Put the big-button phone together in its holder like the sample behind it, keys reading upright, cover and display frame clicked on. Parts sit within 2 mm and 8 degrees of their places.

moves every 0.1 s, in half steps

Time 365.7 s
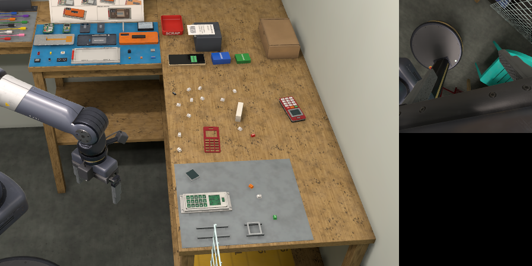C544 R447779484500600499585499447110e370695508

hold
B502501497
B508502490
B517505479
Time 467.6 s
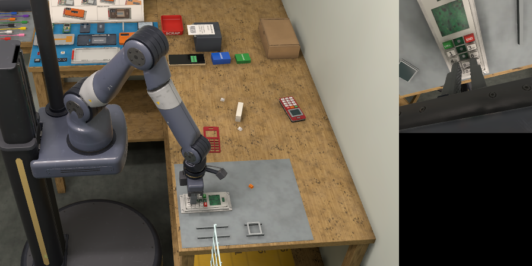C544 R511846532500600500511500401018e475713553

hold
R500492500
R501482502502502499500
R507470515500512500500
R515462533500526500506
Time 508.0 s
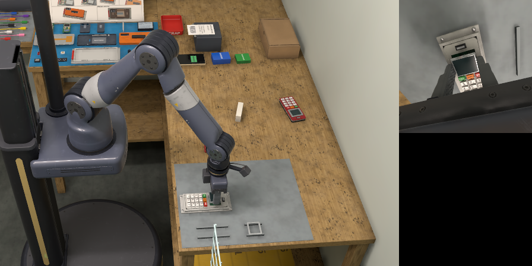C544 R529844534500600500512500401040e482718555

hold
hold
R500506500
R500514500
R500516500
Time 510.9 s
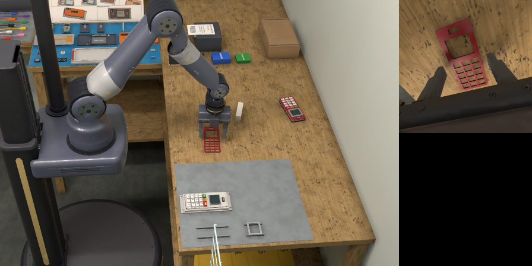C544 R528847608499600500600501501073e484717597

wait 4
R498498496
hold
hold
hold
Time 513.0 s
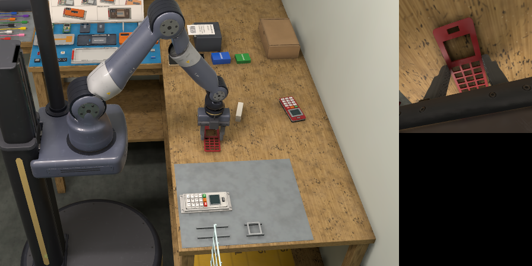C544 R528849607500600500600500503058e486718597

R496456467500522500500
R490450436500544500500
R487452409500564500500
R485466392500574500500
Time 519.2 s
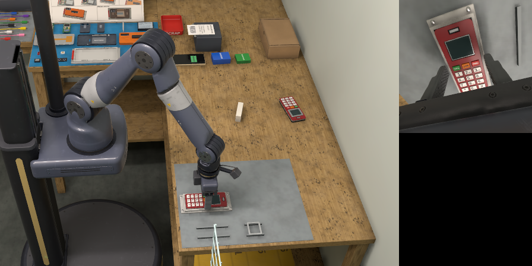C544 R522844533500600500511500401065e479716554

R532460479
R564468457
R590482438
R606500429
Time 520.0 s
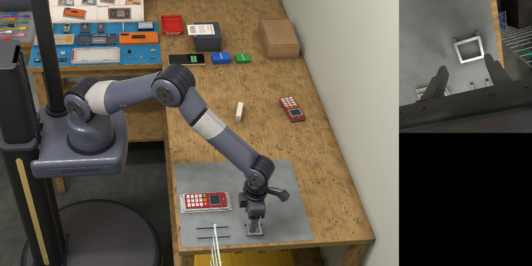C544 R556844510499600500511501401065e493737544

R529514482
R514506491
hold
hold
hold
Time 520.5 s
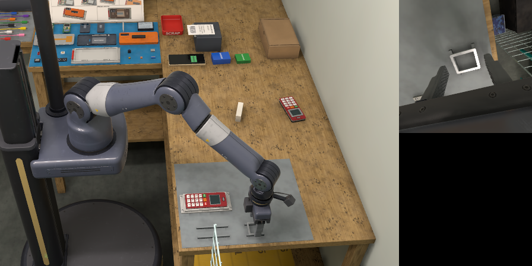C544 R559845508500600500511500401065e496742543

hold
hold
R497498503
hold
hold
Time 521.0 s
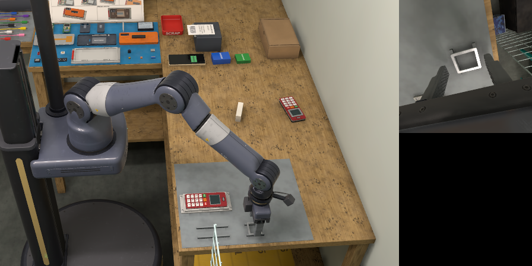C544 R559845509500600500511500401065e496742543

hold
R497506499500500500491
R497514499
R497518499
R498514501
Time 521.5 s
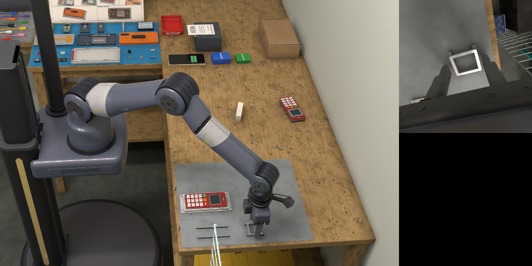C544 R559848509500600500511500401056e496743542

R498506501
R498502501500500500489
hold
hold
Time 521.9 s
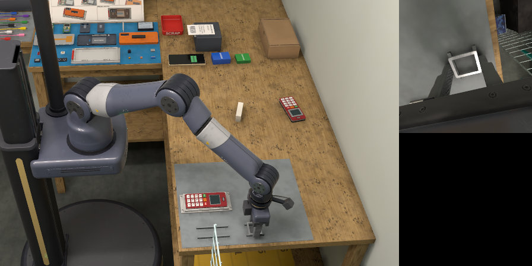C544 R559849509500600500511500401048e497744542

hold
R498498501500500500496
R498492501
R496484502
R487468510
R471456522
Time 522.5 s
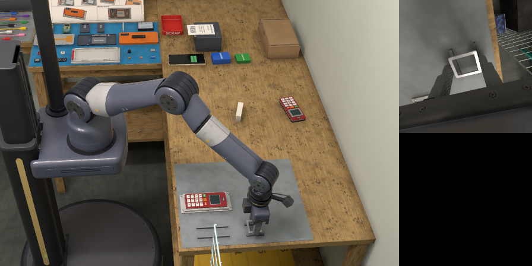C544 R558846509500600500511500401047e495741543

R446456545
R424466564
R411484574
R411504574
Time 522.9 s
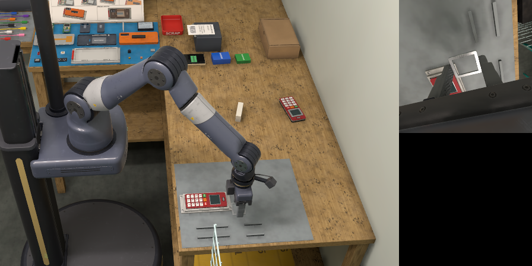C544 R544839522500600500511500401047e486725550

R422516565
R436522552
R457520535
R475512523
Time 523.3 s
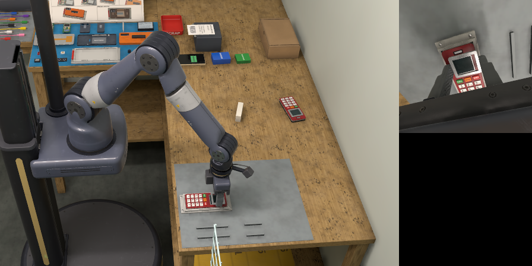C544 R530843533500600500511500401047e482718555

R489504510
hold
hold
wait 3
R499500498
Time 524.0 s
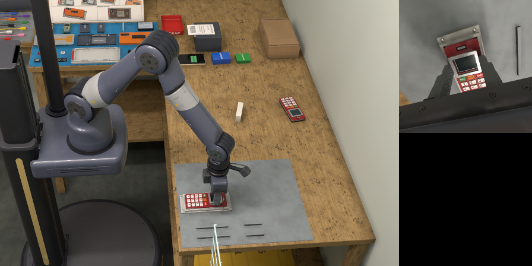C544 R529844534500600500511500401047e482718555

hold
hold
hold
R498502501500500500490
R499506498
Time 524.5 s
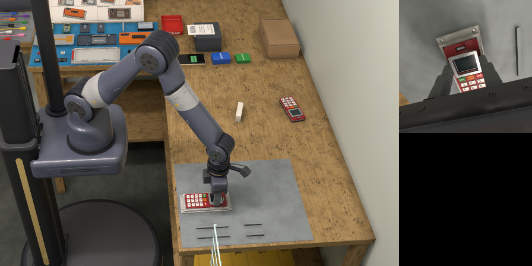C544 R529844534500600500511500401047e482718555

R499508498
R498506501
R498504501
hold
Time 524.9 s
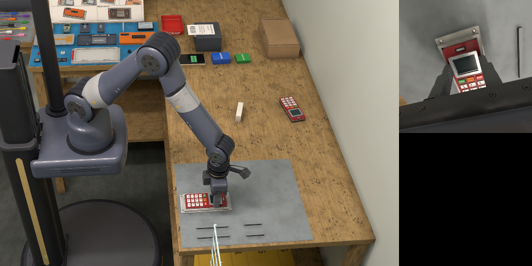C544 R529846534500600500511500401047e483719555

R500502500
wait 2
R498508501
R498514501
R498518501
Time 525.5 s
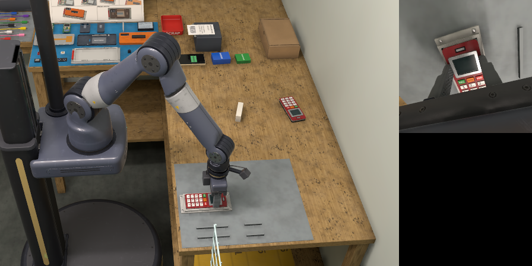C544 R529846534500600500511500401047e483719555

R500520500
R500522500
hold
R500522500
hold
R500514500
R500506500500500500500
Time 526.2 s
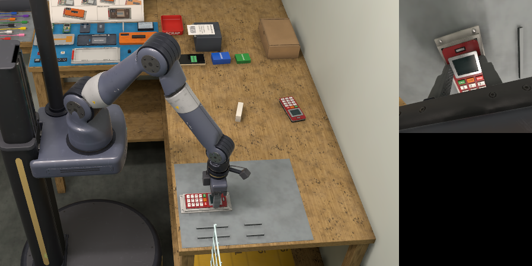C544 R529846534500600500511500401047e483720555

R500498500
R500492500
hold
R500494500
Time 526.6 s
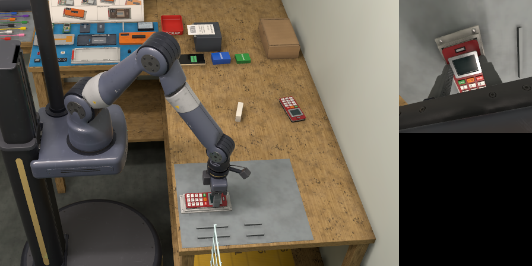C544 R529846534499600500511500401047e483719555

hold
hold
R500502500
R500504500499500498510
R500504500500500500507
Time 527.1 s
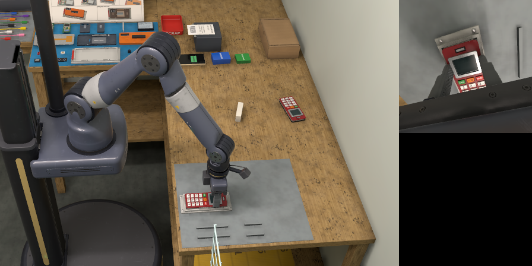C544 R529846534500600500511500401049e483719555

R498502501500500500500
hold
R497498499
R497492499
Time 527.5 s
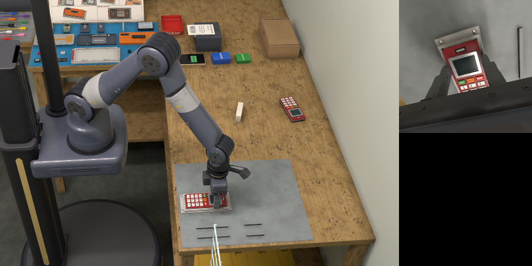C544 R529846534500600500511500401054e483719555

R498484501500500500526
R498474501
R498464501500500500540
R493448503500500500540
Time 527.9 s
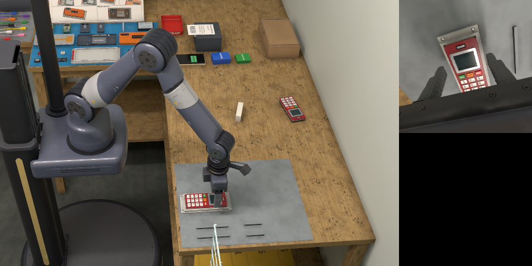C544 R529841534500600500511500401076e480716556

R485434507500500500534
R476428511
R470428512
R472438511
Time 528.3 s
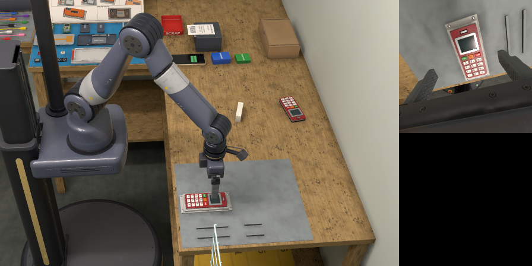C544 R524826536500600500511500401110e470707561

R475450512
R482468508
R487480506
hold
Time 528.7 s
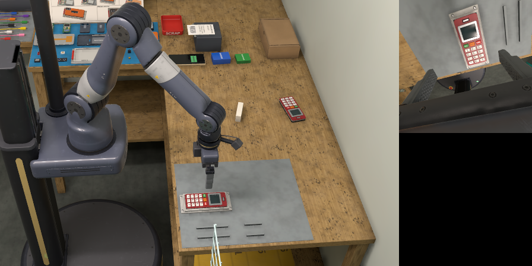C544 R520818538500600500511500401110e463703564

hold
hold
hold
hold
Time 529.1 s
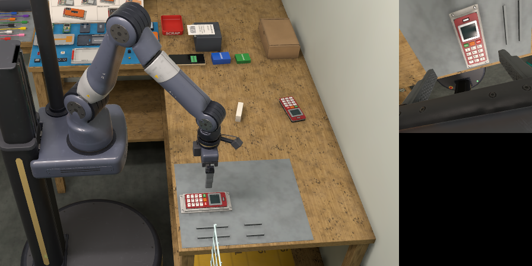C544 R520818538500600500511500401110e463703564

hold
hold
hold
hold
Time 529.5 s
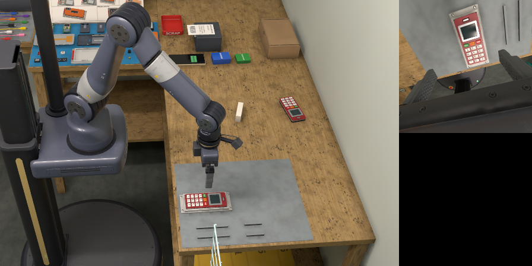C544 R520818538500600500511500401110e463703564

done
